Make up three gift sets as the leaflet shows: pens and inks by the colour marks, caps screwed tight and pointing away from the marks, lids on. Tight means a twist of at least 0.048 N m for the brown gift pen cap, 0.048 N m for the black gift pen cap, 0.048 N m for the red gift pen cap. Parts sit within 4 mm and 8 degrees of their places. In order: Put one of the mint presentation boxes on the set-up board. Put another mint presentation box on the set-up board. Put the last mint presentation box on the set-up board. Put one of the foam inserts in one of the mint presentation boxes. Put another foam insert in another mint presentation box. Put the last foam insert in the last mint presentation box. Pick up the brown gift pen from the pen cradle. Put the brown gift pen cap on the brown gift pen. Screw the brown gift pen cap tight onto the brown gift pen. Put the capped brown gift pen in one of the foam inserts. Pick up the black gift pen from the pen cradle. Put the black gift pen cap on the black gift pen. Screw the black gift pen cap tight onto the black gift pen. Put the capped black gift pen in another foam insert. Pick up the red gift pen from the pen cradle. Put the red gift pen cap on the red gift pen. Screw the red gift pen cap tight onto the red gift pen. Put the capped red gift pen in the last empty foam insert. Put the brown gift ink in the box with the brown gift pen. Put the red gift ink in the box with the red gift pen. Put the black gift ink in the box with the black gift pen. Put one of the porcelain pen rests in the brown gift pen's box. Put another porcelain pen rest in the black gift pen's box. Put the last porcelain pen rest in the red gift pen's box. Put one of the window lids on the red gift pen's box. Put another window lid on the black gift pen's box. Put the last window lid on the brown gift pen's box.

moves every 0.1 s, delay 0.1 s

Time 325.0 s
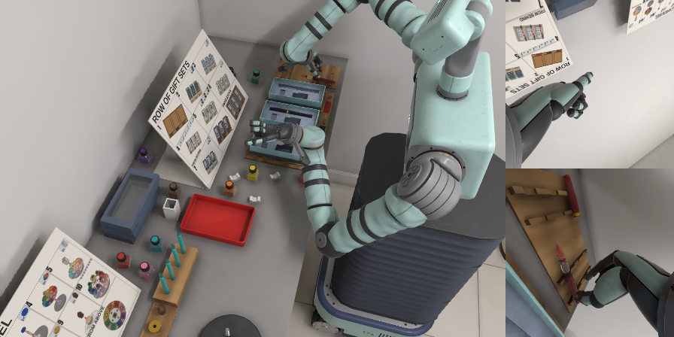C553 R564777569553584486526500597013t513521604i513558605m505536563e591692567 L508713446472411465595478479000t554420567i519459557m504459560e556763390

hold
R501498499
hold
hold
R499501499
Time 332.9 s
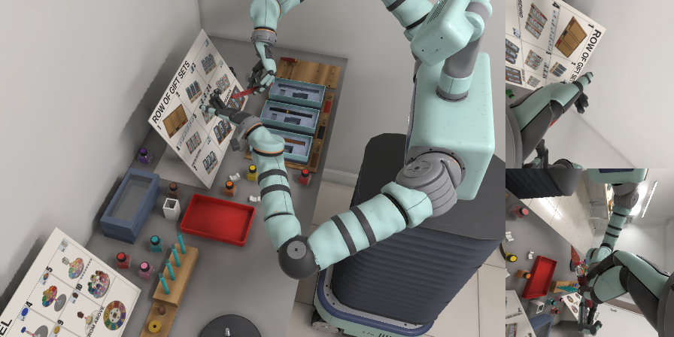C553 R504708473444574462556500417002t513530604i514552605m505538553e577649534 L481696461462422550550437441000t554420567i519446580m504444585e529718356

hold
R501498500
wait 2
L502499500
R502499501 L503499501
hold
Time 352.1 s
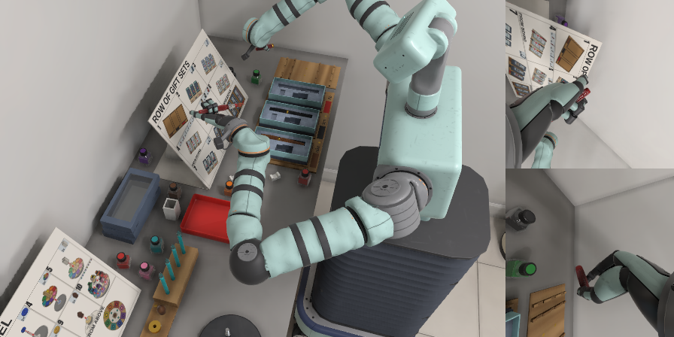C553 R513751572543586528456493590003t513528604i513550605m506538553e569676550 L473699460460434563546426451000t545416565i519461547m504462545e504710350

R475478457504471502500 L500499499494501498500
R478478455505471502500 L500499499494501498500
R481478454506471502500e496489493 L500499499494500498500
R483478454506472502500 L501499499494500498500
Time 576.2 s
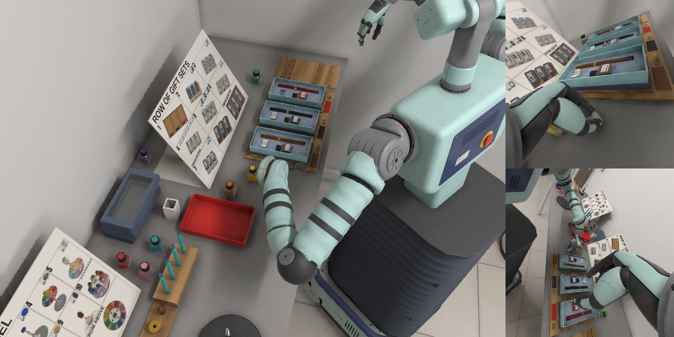C553 R587706522500600500417500445022t512515605i513564606m505536562e674638539 L523784460530594515544500410004t513472604i513449605m506463556e529734360

L502485501
L501478504500499500500
L502471513500496500500m500499498
L503466523501493500500
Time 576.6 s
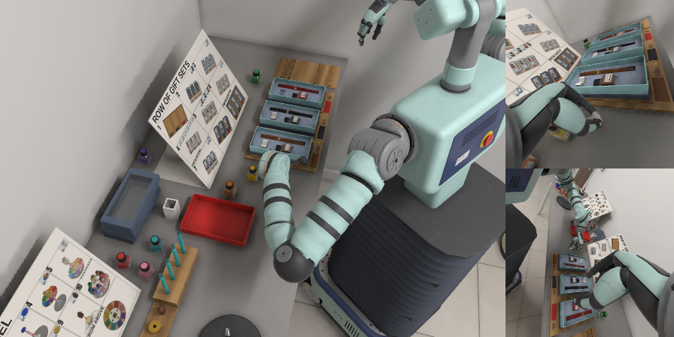C553 R587706522500600500417500445022t512515605i513564606m505536562e674638539 L523777461530594515546500411004t513473604i513449605m506463554e527731360

L504466534500491500500e476511533
L505467543500489500500e471517549
L505470549501487500500e471517562
L505475552501485500500e475518570
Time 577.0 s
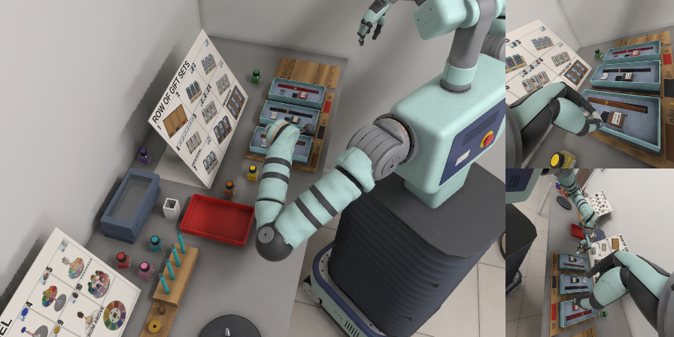C553 R587706522500600500417500445022t512515605i513564606m505536562e674638539 L525762481527594521561500421005t513473604i513449605m506462552e514737381

L506480554500484500500e481517577
L506484556500484500500e489514580
L506489557501484500500
L506494556501484500500
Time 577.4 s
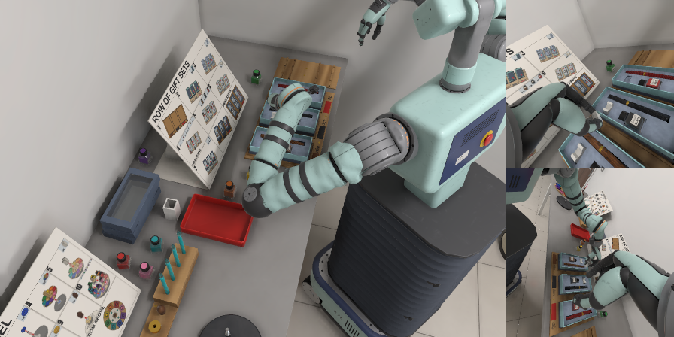C553 R587706522500600500417500445022t512515605i513564606m505536562e674638539 L527756506522594527579499438005t513473604i513449605m506462552e509743415

L506499556501484501500
L506504556501484501500
L505511553501484500500
L505516548501486500500
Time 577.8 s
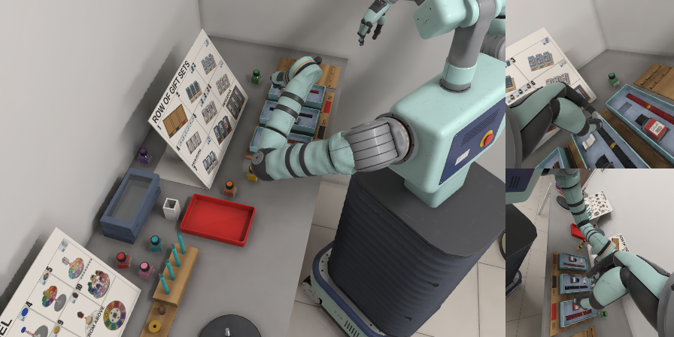C553 R587706522500600500417500445022t512515605i513564606m505536562e674638539 L529758531514594531591500459005t513473604i513449605m506462552e517745443

L504520540501488500500
L503521532501490500500t502488496
L501516521501493500500
L500511511501496500500
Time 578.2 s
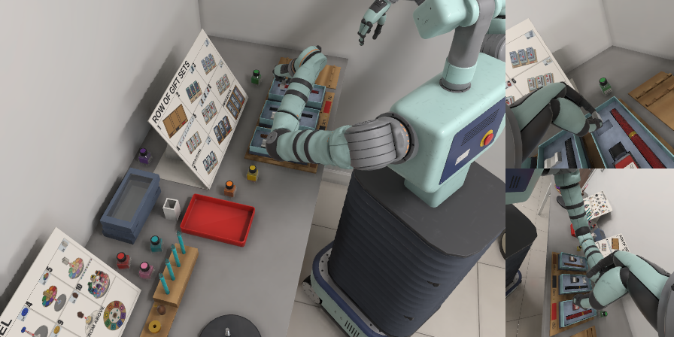C553 R587706522500600500417500445022t512515605i513564606m505536562e674638539 L530766546509594533596500472004t513472604i513449605m506462552e526744456

L500506504
hold
hold
hold
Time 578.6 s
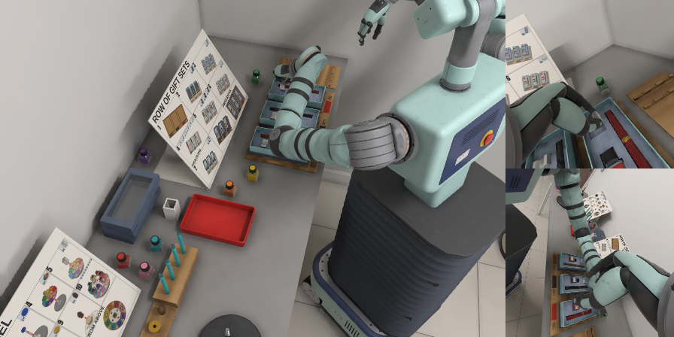C553 R587706522500600500417500445022t512515605i513564606m505536562e674638539 L530768548509594533596500474004t513472604i513449605m506462552e527744457

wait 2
L500498498
L499498498
L499499498
hold
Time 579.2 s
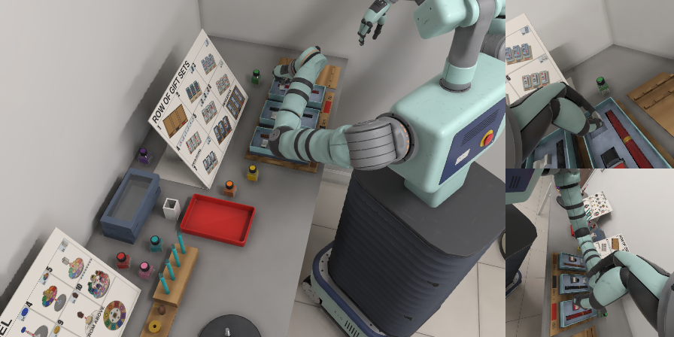C553 R587706522500600500417500445022t512515605i513564606m505536562e674638539 L530768547509594533596500474004t513472604i513449605m506462552e526745457

hold
hold
L501500499499500502500
L501503499498500505500e501497504
L501505499497500506500
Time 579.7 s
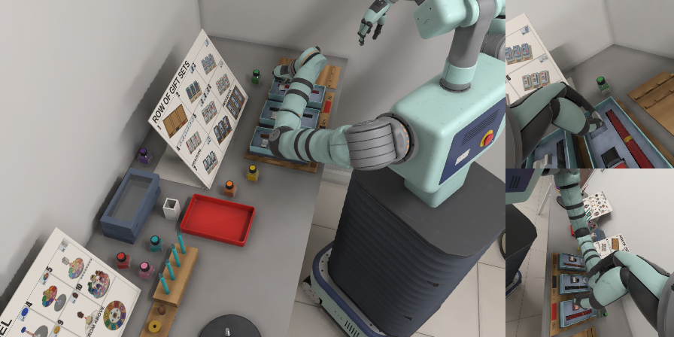C553 R587706522500600500417500445022t512515605i513564606m505536562e674638539 L530769547508594533596501474004t513472604i513449605m506462552e527745457

L501506499497500507500
L501506498497500507500
L502506498498500507500
L502505499498500506500
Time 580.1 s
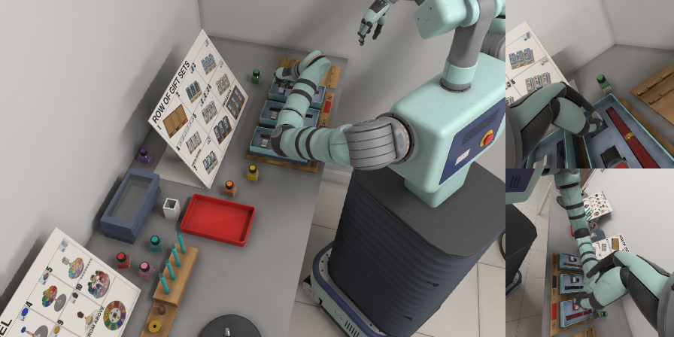C553 R587706522500600500417500445022t512515605i513564606m505536562e674638539 L530772547497596528596511473004t513472604i513449605m506462552e528745459

L501504499498500504500
L500503499499500503500
L500502499
L500502499
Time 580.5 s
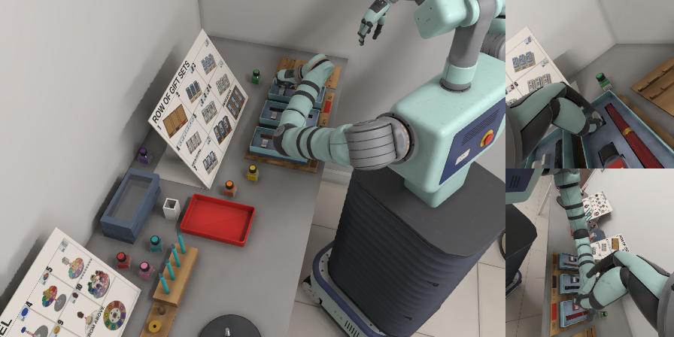C553 R587706522500600500417500445022t512515605i513564606m505536562e674638539 L530775547491596526595516473004t513472604i513449605m506462552e530745459

L500501498
L501500499
L502500500
L503499500
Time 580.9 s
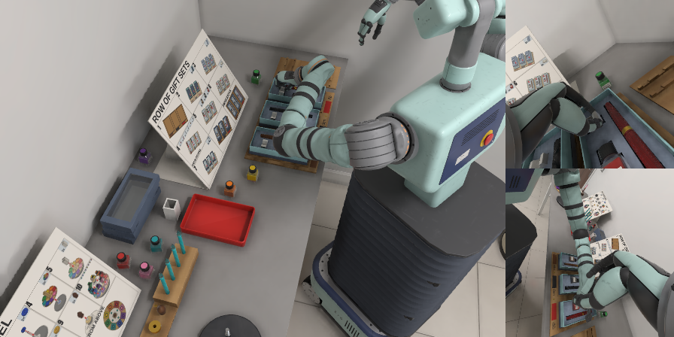C553 R587706522500600500417500445022t512515605i513564606m505536562e674638539 L530776547491596526595516473004t513472604i513449605m506462552e530745459

L502499500500500499500
L501499499500500498500
L500499499501500497500
L499500498502500495500
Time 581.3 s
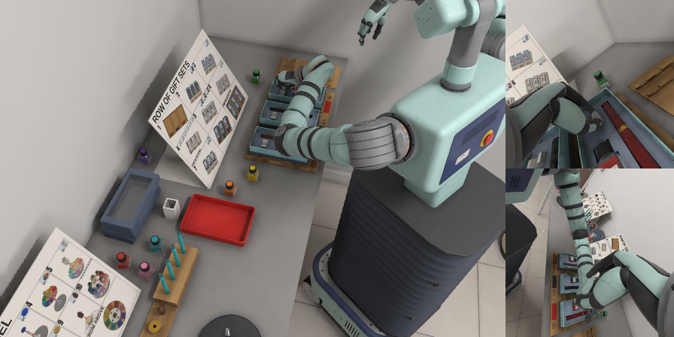C553 R587706522500600500417500445022t512515605i513564606m505536562e674638539 L531776547492596526595515473004t513472604i513449605m506462552e530745460

L498500498502500494500
L498500498501500494500e494497497
L498500498501500493500
L498500498502500493500
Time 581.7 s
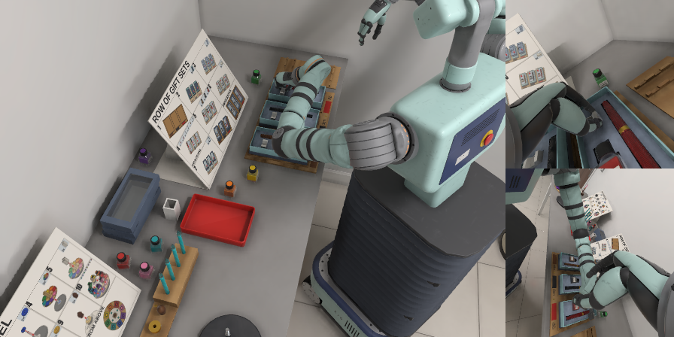C553 R587706522500600500417500445022t512515605i513564606m505536562e674638539 L530777547502596528596506474004t513472604i513449605m506462552e528745457

L498499498502500495500
L499499499501500497500
hold
hold
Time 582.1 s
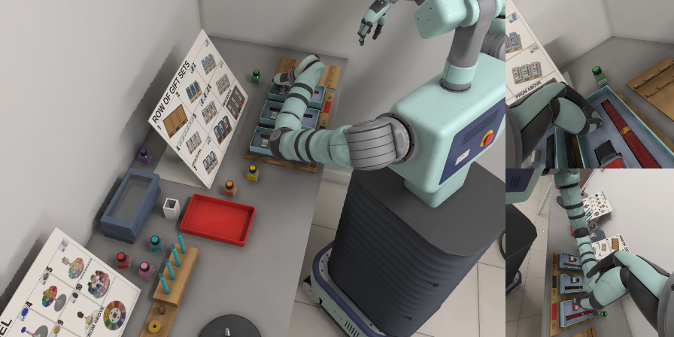C553 R587706522500600500417500445022t512515605i513564606m505536562e674638539 L530777547508595530596500474004t513472604i513449605m506462552e527745456

Lt501492498i501508498
Lt500497499i500503499
Lt500501500i500499500
Lt500501500i500499500
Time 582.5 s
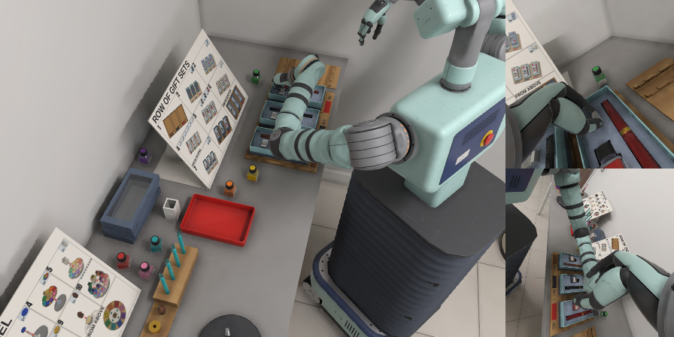C553 R587706522500600500417500445022t512515605i513564606m505536562e674638539 L530777547508595530596500474005t513473604i513448605m506462552e527745456

Lt500502500i500498500
Lt500503500i500498500
Lt500507500i500494500m500500501
Lt500509500i500492500m500501505
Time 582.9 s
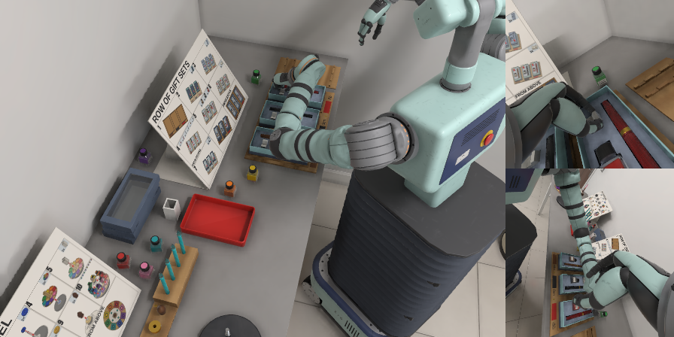C553 R587706522500600500417500445022t512515605i513564606m505536562e674638539 L530777547508595530596500474010t513476604i513445605m506462553e527745456

Lt499509500i500491500
Lt499507500i500493500m500500505
Lt499505500m500500505
Lt499502500i499500500m500500505
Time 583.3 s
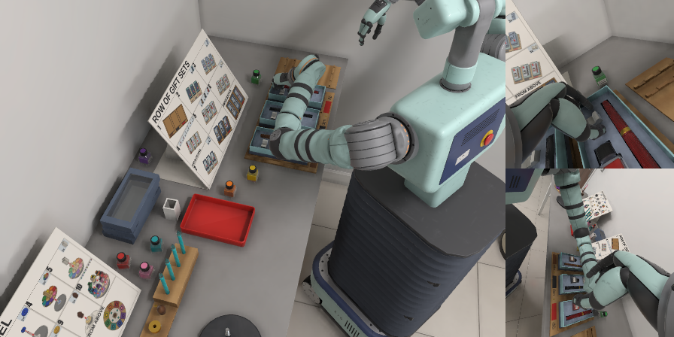C553 R587706522500600500417500445022t512515605i513564606m505536562e674638539 L530777547508595530596500474021t513483604i513436605m506463558e527745456

Lt500496500i500503500
Lt500491499i500507499m500500499
Lt500493499m500500497
Lt500495500
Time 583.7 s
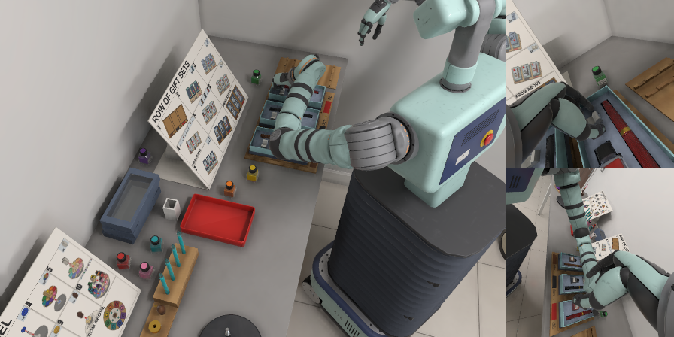C553 R587706522500600500417500445022t512515605i513564606m505536562e674638539 L530777547508595530596500474015t513480604i513440605m506463561e527745456

L500496499t500504501i500498501m500500502
L500492498m500500502
L500483497
L499480497m500500501
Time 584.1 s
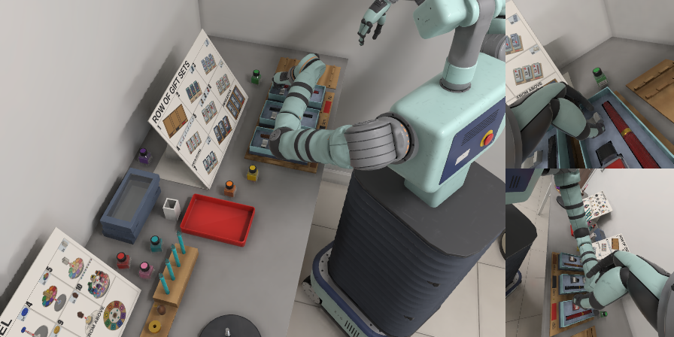C553 R587706522500600500417500445022t512515605i513564606m505536562e674638539 L530774547508595530596500474018t513481604i513440605m506463561e527745456

L500488498
hold
hold
L500492499
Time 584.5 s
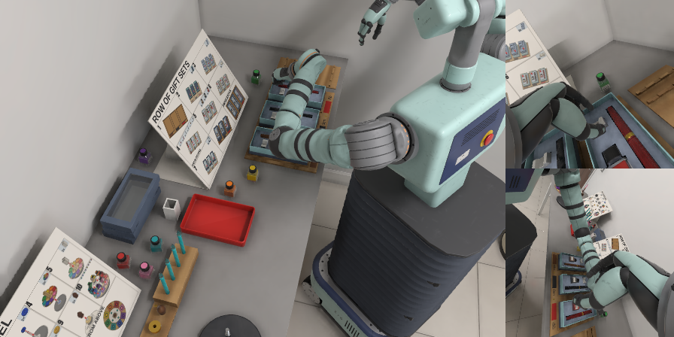C553 R587706522500600500417500445022t512515605i513564606m505536562e674638539 L530771547508595530596500474018t513482604i513439605m506463562e526744457

L499485497
L495478490499499500500
L490474481498497501500
L483476469497495501500e492503487
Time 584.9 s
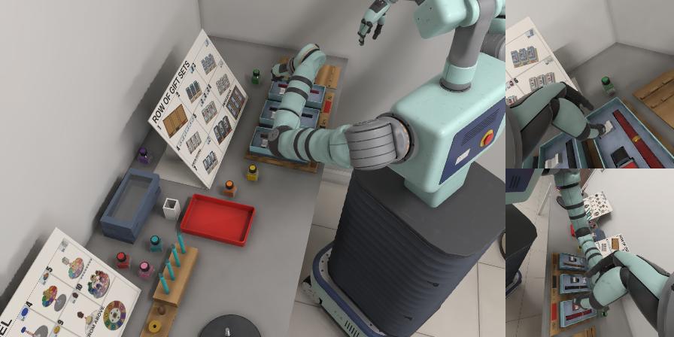C553 R587706522500600500417500445022t512515605i513564606m505536562e674638539 L528764544508595529597500475018t513482604i513439605m506463562e526744457

L477481459496494501500e491507480
L473485453494494501500e493510476
L472487451494493501500e496512476
L472489451494492501500e500514477
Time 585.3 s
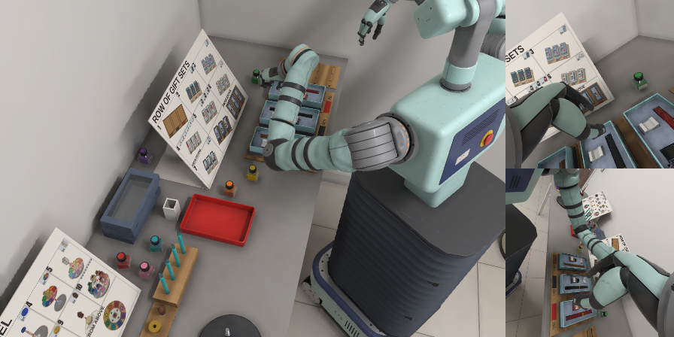C553 R587706522500600500417500445022t512515605i513564606m505536562e674638539 L516756523504597523599500484018t513482604i513439605m506463562e522749445

L471491451493492501500e499511476
L472491452493493501500e471484465
L473492452494493501500e449457454
L471493450494493500500e451447449
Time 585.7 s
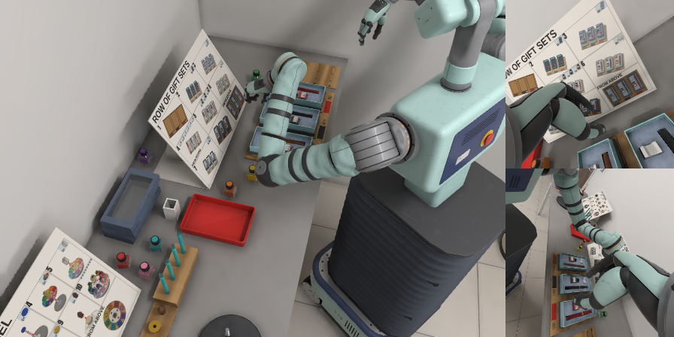C553 R587706522500600500417500445022t512515605i513564606m505536562e674638539 L505753505500599517600501494018t513482604i513439605m506463562e517748435

L470494449493493499500e463446449
L471494449493492499500e474446450
L472495450494492499500e484447451
L473496452494493499500e493456455
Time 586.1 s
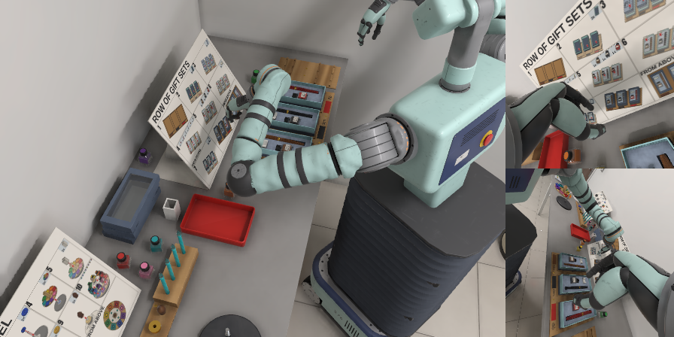C553 R587706522500600500417500445022t512515605i513564606m505536562e674638539 L490751480499600507600501506018t513482604i513439605m506463562e499720407

L475497456494493499500
L481499466496495499500
L487500478497497499500
L494499489
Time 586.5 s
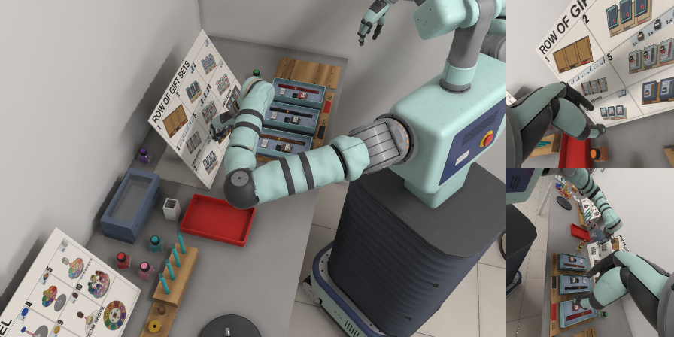C553 R587706522500600500417500445022t512515605i513564606m505536562e674638539 L482751466500600501599500513018t513482604i513439605m506463562e499712395

L499498496499499500500
L501498499
hold
hold
hold
